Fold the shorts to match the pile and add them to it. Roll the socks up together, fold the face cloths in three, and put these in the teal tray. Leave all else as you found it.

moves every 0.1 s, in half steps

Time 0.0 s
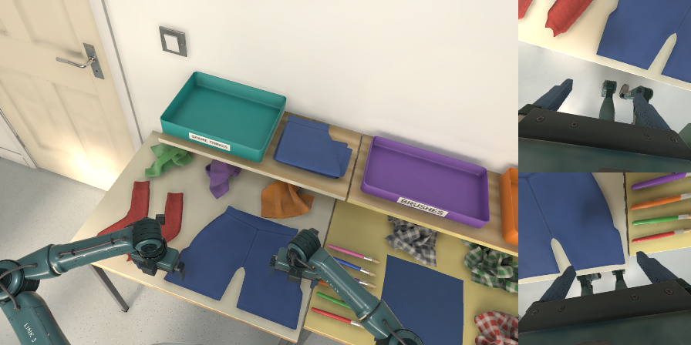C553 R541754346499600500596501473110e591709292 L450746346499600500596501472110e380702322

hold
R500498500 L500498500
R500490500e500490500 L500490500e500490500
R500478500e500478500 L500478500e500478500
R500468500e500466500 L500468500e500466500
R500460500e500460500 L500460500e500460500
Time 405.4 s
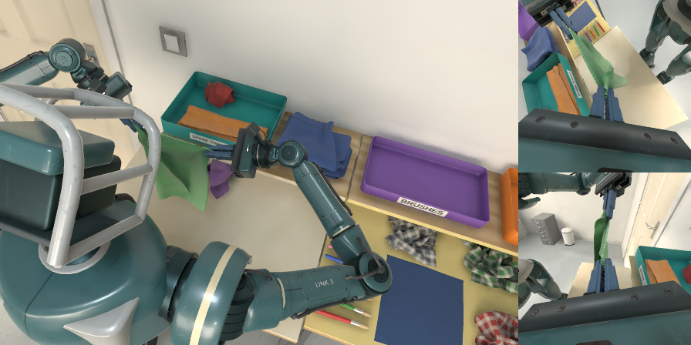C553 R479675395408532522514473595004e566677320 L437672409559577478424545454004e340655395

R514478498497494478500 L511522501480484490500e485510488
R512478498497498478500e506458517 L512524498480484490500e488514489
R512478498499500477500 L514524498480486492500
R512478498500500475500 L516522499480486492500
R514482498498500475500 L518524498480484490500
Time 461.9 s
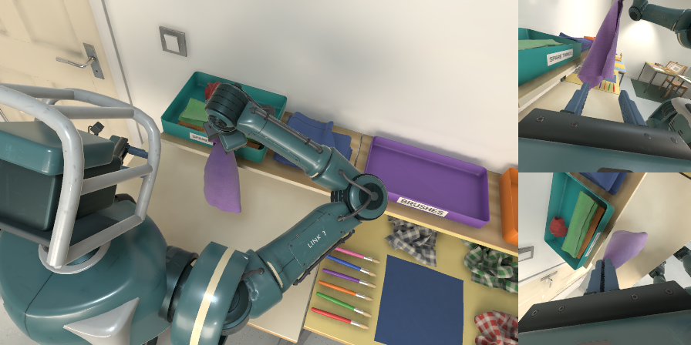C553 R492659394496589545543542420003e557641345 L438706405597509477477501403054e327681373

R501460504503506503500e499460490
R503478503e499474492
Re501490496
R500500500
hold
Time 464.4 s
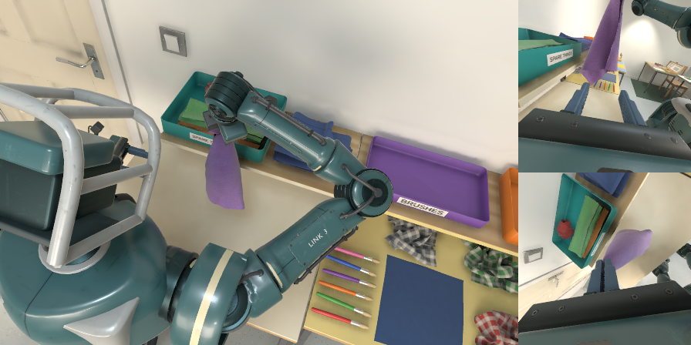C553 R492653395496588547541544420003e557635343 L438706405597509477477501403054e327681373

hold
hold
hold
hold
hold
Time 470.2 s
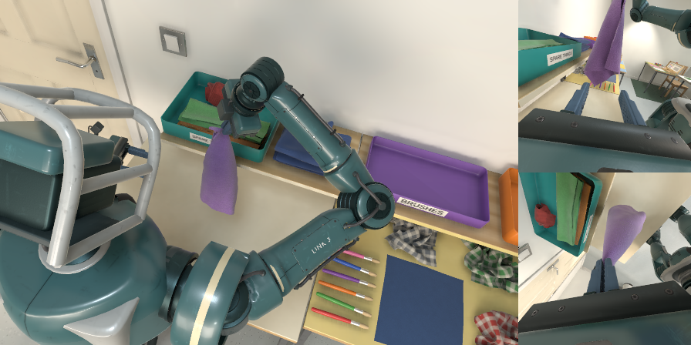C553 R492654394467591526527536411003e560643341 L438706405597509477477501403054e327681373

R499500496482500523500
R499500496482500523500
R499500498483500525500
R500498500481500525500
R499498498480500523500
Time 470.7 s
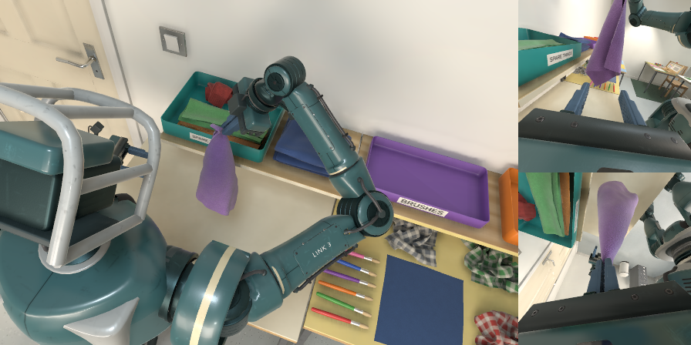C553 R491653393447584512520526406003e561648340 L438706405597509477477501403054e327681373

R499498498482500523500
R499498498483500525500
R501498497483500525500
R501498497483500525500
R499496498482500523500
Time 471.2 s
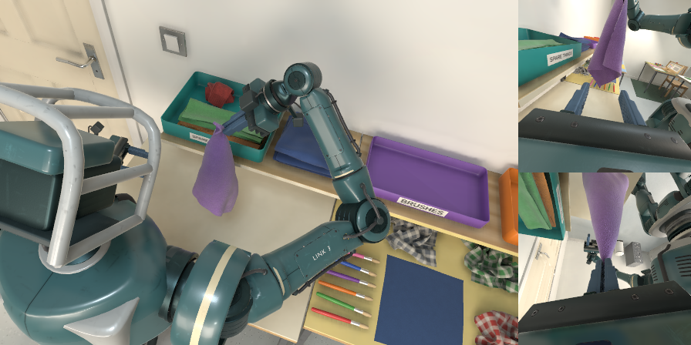C553 R491653393430571499516515402003e562654340 L438706405597509477477501403054e327681373

R499496498482500523500
R500496500483500520500
R500498500489500516500
R500498500491500511500
hold
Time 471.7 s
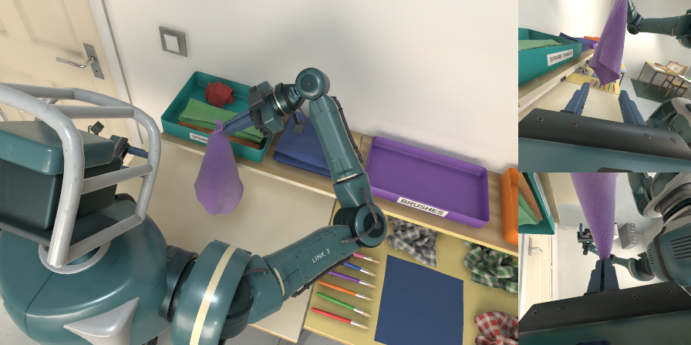C553 R491652393419558491514505401003e562659339 L438706405597509477477501403054e327681373

hold
hold
hold
hold
hold
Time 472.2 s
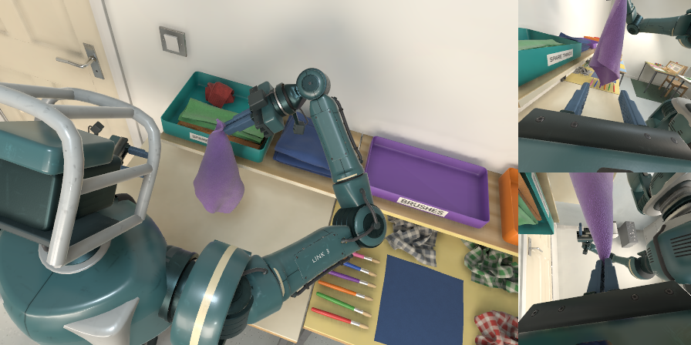C553 R491652393419558491514504401003e562659339 L438706405597509477477501403054e327681373

hold
hold
hold
hold
hold
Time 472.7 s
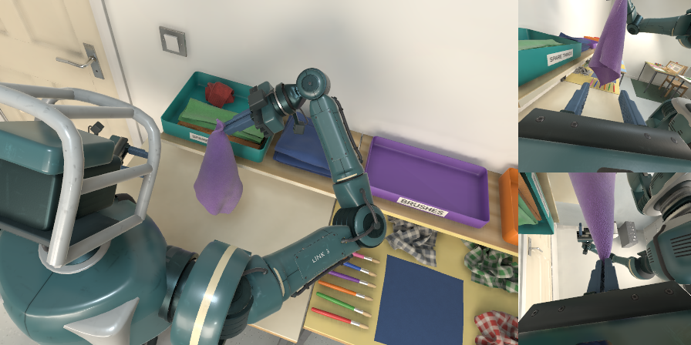C553 R491652393419558491514505401003e562659339 L438706405597509477477501403054e327681373

hold
hold
hold
hold
hold
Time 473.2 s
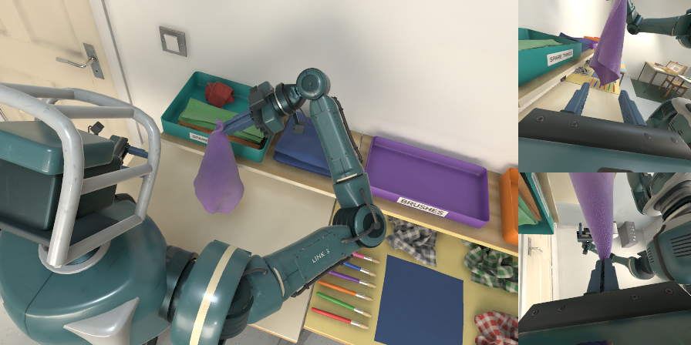C553 R491652393419558491514505401003e562659339 L438706405597509477477501403054e327681373

hold
hold
hold
hold
hold
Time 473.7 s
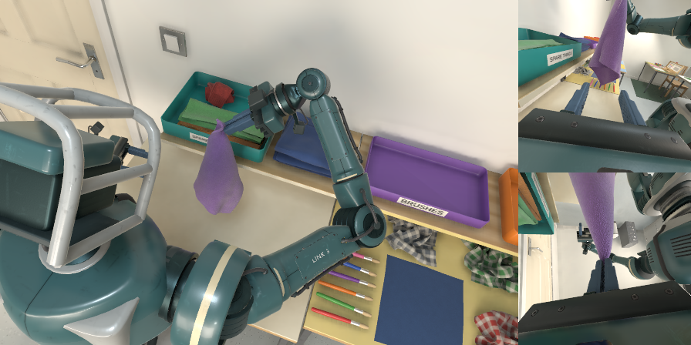C553 R491652393419558491514505401003e562659339 L438706405597509477477501403054e327681373

hold
hold
hold
hold
hold
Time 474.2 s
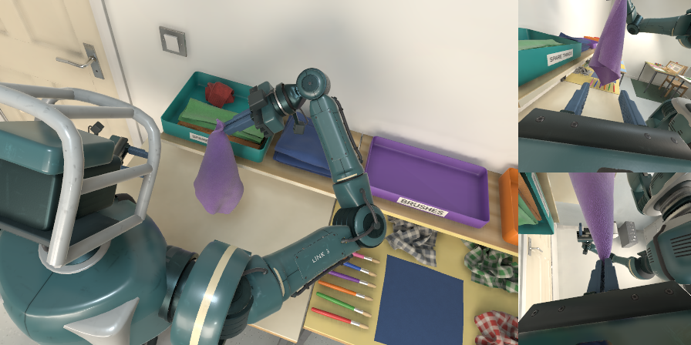C553 R491652393419558491514505401003e562659339 L438706405597509477477501403054e327681373

hold
hold
hold
hold
hold
hold
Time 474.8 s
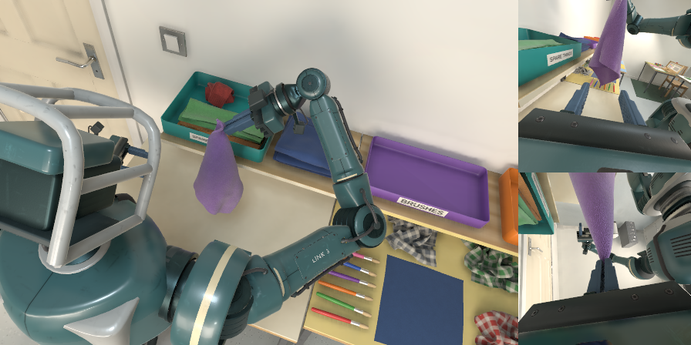C553 R491652393419558491514505401003e562659339 L438706405597509477477501403054e327681373

hold
hold
hold
hold
hold
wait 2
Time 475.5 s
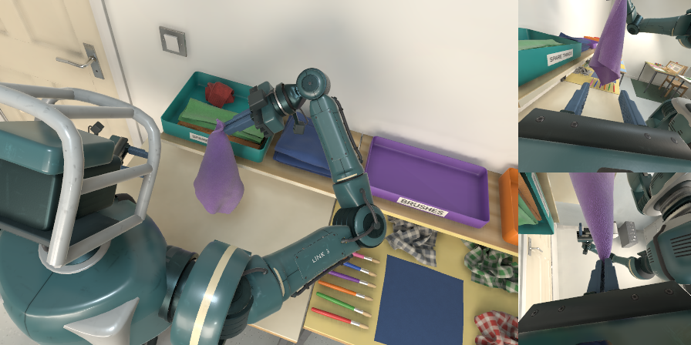C553 R491652393419558491514505401003e562659339 L438706405597509477477501403054e327681373

R499496498504496501500 L502500499499500498500
R499490498508492499500 L505502496499498496500e502514493
R499486498512486498500 L509502495500496494500e504524488
R501482496516482497500 L513504494499494492500e504526486
R501480496520480496500e494482513 L515504493499492490500e505528484
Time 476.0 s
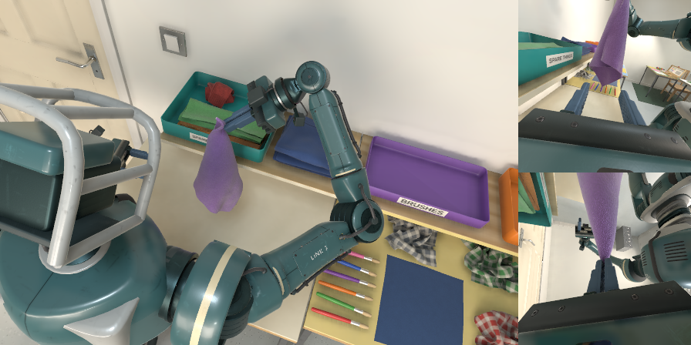C553 R492649392421560488525515404003e560658342 L440706404598504480480501402054e328685371

R501478496522478497500 L515504493500492487500e506530481
R501476496522476497500 L515502493500492487500e508532480
R501476497522476497500 L515502493501492489500e510534478
R501478497524476496500 L516504491501492489500
R501476496524478496500 L516504491500492487500
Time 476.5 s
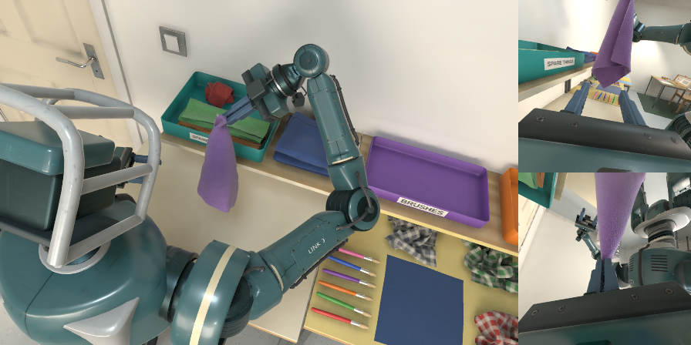C553 R492642391426565485545533417003e557653346 L444707402599493488488503401054e330693366

R501476496522478497500 L515504493500492487500e515538474
R499478498522478495500 L513502494501492489500e518538471
R499478498522476495500 L515504493501490489500e517538469
R501476496524476496500 L515504493500490487500e519536468
R501476497524478496500e493474504 L515504493500492487500e521536468
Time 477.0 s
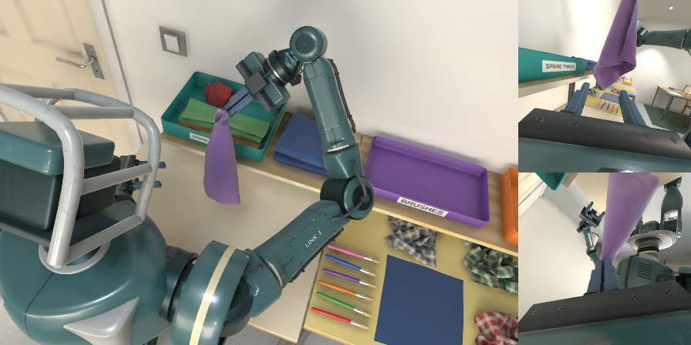C553 R492636390432571485562546437003e554648350 L448708400598482496496504400054e335703358

R501476497524478496500e497464499 L515502493501492489500e525536467
R501478497522476497500e499462496 L514504491499492490500e525536467
R501478497522476497500e497462497 L514504491498492488500e527534466
R501476497522478497500e494468500 L515504493500492487500e530534465
R501476497524478496500e494470500 L515502493501492489500e532532464
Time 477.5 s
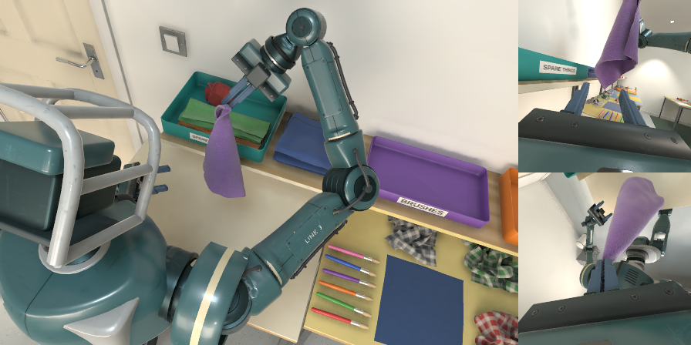C553 R492630390437577486575554462003e553639349 L452708398596471503504504400054e342712349

R502476499523478494500e494466496 L514502491501492489500e534530462
R502476499523476494500e496462493 L512502492501492489500e534530462
R499476498522476497500e495464491 L512504492500492487500e536528463
R499478498522478497500e494472496 L515504493500492487500e538526462
R502476499524478496500e494474496 L515504493501492489500e541522463
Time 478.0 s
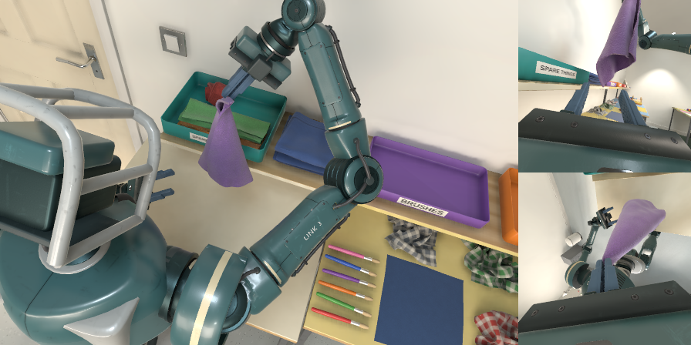C553 R493624390443582490582556490003e552630348 L456709395592461510512503401054e351720339

R502476499524476496500e494472494 L514504491501492489500e540520462
R501476497522476497500e494472494 L514504491500492487500e541520463
R499476498522478495500e493474492 L512504492500492487500e543518463
R500476500523478494500e494472489 L512504492501492489500e543514463
R500476500524478496500e495476491 L512504492499492490500e543512465
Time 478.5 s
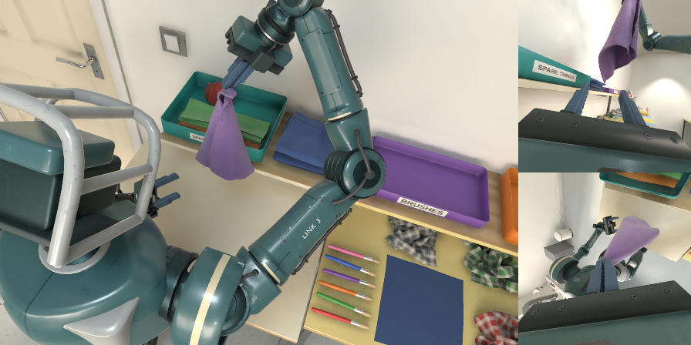C553 R493617390448585496583552519003e550622346 L459710393586452516520502402054e362725329

R502478499522480497500e495478491 L513502494501492489500e542510467
R502482499518482496500e496478489 L511502494501492489500e541508472
R500484500514484498500e497482491 L509502495499494492500e534506476
R500488500512488498500 L507502496498496494500e527504480
R500494500 L503502497e516502491
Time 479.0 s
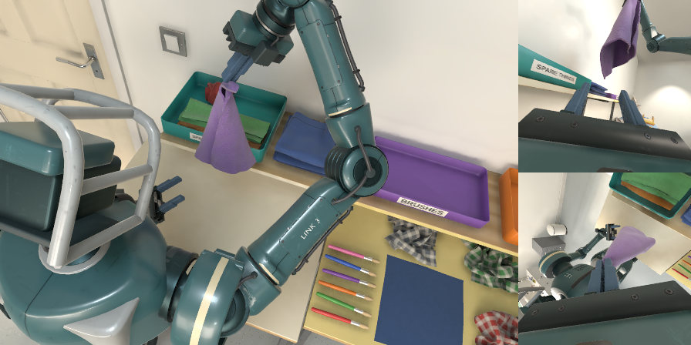C553 R493613389450587501580546538003e549618344 L461711392581446521525500403054e372727322

Le505500496
hold
hold
hold
R500500500500498500500
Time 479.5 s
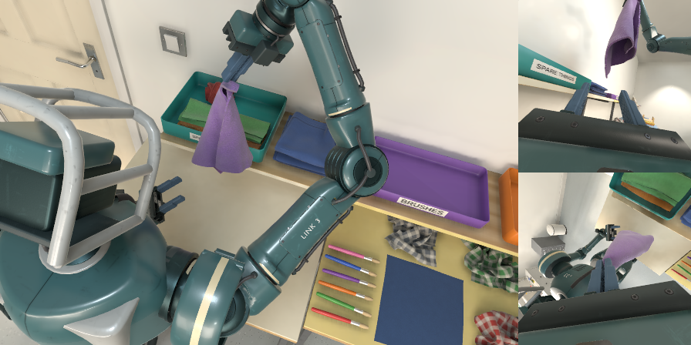C553 R493613389450587501580546538003e549618344 L461711392581446521525499403054e373727322

hold
hold
hold
hold
hold
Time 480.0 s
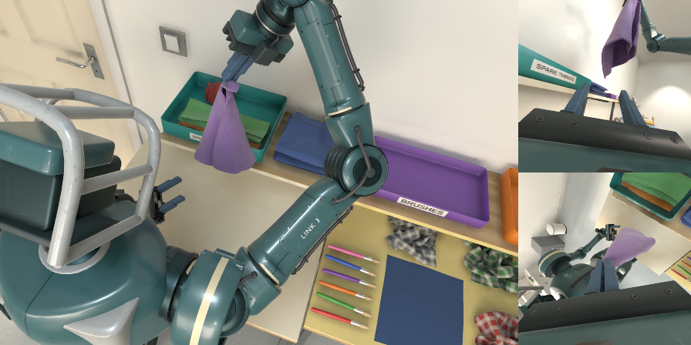C553 R493613389450587500580546538003e549618344 L461711392581446521525500403054e373727322

hold
hold
hold
hold
hold
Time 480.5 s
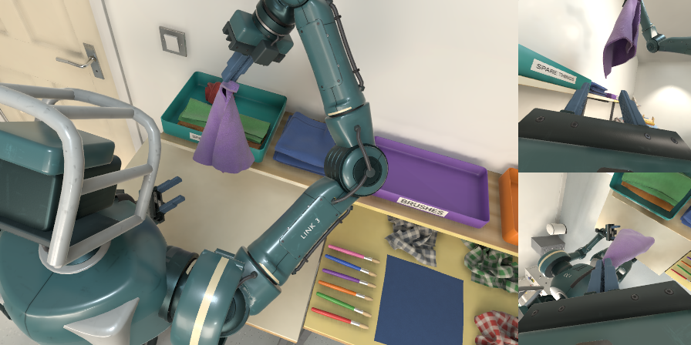C553 R493613389450587500580546538003e549618344 L461711392581446521525500403054e373727322

hold
hold
hold
hold
hold
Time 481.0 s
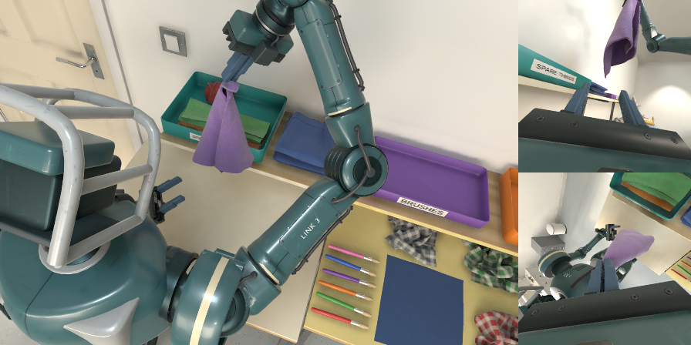C553 R493613389450587500580546538003e549618344 L461711392581446521525500403054e373727322

hold
hold
hold
hold
hold
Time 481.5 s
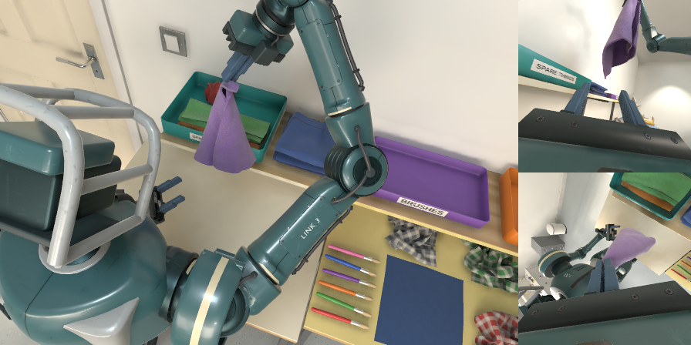C553 R493613389450587500580546538003e549618344 L461711392581446521525500403054e373727322

hold
hold
hold
hold
hold
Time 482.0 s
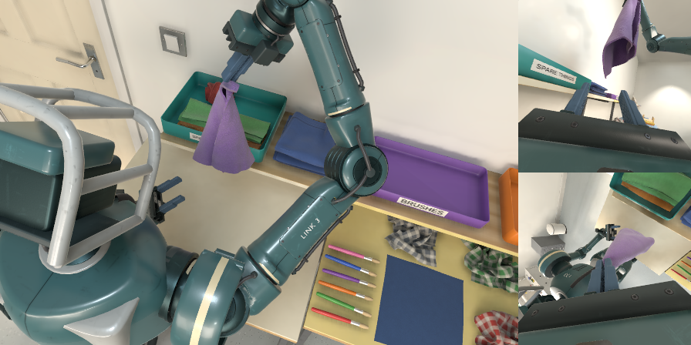C553 R493613389450587500580546538003e549618344 L461711392581446521525500403054e373727322

hold
hold
hold
hold
hold
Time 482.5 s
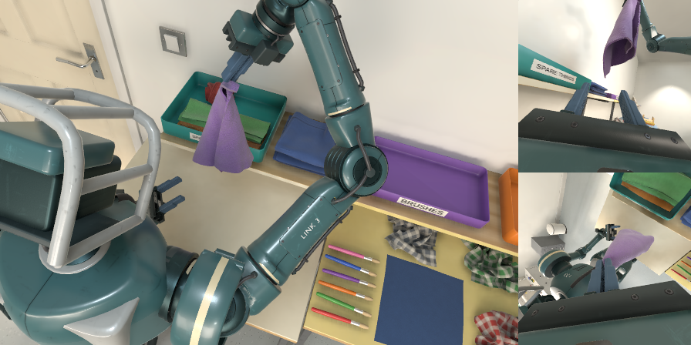C553 R493613389450587500580546538003e549618344 L461711392581446521525500403054e373727322

hold
hold
hold
hold
hold
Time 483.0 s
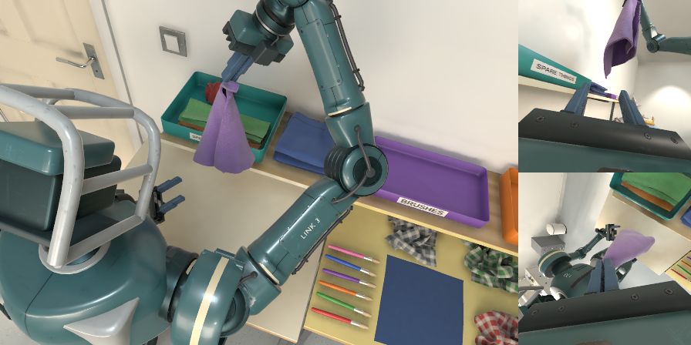C553 R493613389450587500580546538003e549618344 L461711392581446521525500403054e373727322

hold
hold
hold
hold
hold
hold
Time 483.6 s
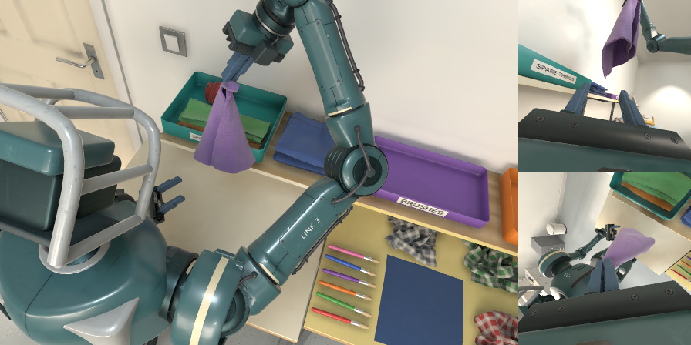C553 R493613389450587500580546538003e549618344 L461711392581446521525500403054e373727322

L509496503501504497500
L521492506502508493500e528508516
L535486510501512489500e549510522
L544484513503514489500
L549480513502516487500
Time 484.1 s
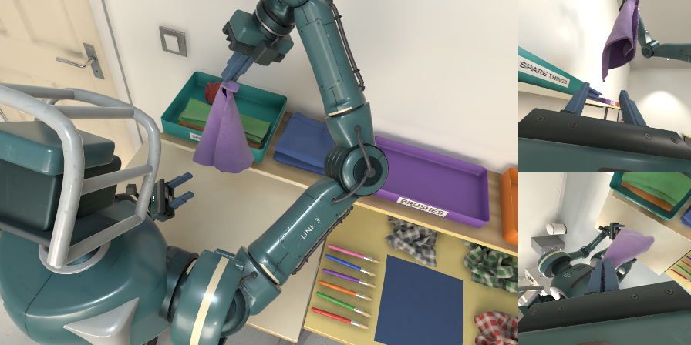C553 R493613389450587500580546538003e549617344 L469708394578439513516499401054e381729327

L549480513502518487500
L549480515501518485500
L549482515501516485500e541500560
L547482516502516487500e534496565
L545482515503516489500e537492561
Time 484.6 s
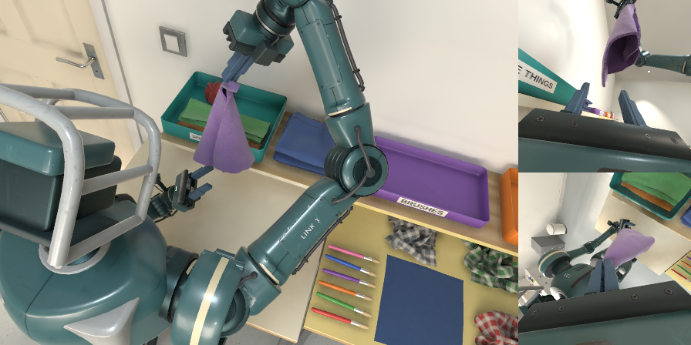C553 R493613389450587500580546538003e549618344 L482703398570429500500500400054e393729342

L537484511501514489500e535490548
L525490506500510494500e524492534
L512496504e510494518
Le502498506
L500500500500500500500
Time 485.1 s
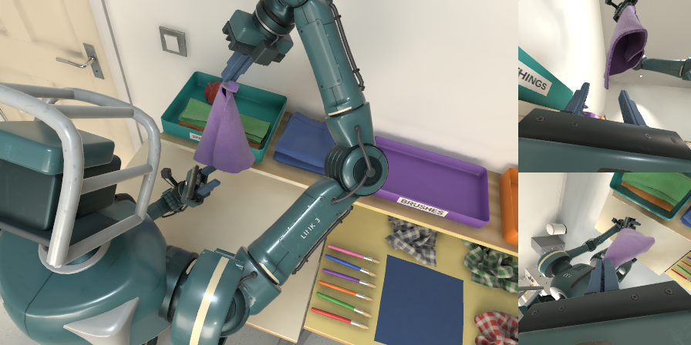C553 R493613389450587500580546538003e549617344 L487701399567426496494500400054e399727349

hold
hold
hold
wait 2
L508492497500500500497
L513482496500500500494
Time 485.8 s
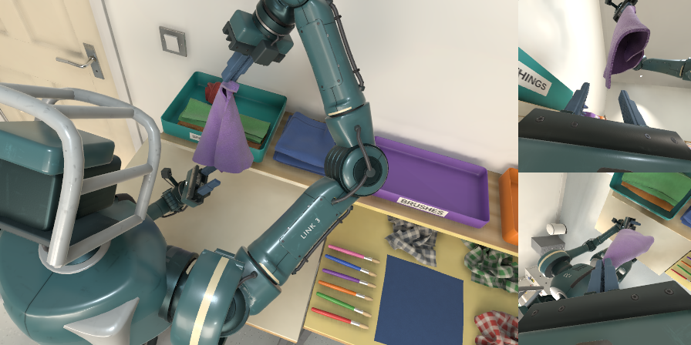C553 R493613389450587500580546538003e549618344 L488700399567426496494500400051e399727349

L517474494
L518474496500500500496e501500508
L518476496e499498511
L514478498
L508486499
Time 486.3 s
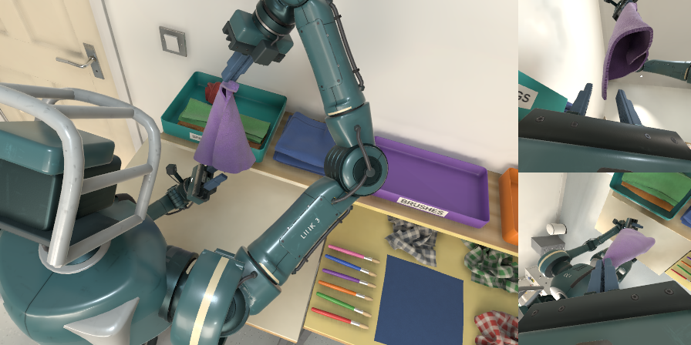C553 R493613390450587500580546538003e549617344 L492694398567426496494500400044e400727351

L504494499
hold
hold
hold
hold
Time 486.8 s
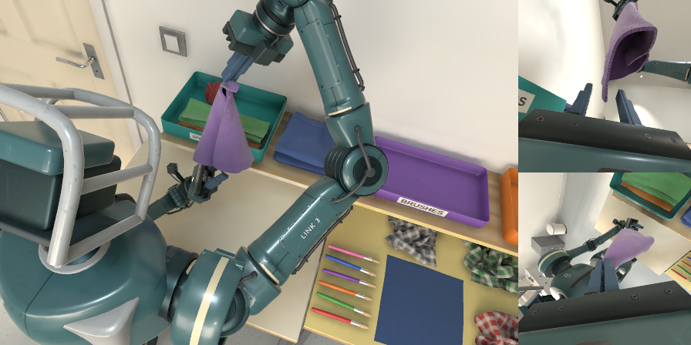C553 R493613389450587500580546538003e549618344 L492693398567426496494500400044e400727351

hold
hold
hold
hold
L500500500500500500493
L499498498500500500486
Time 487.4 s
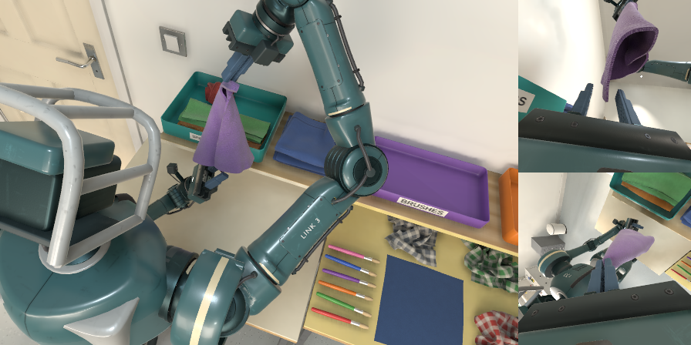C553 R493613389450587500580546538003e549618344 L492693398567426496494500400037e400727350

hold
L501498497500500500490
L502498499
L502498499500500500492
L500498500
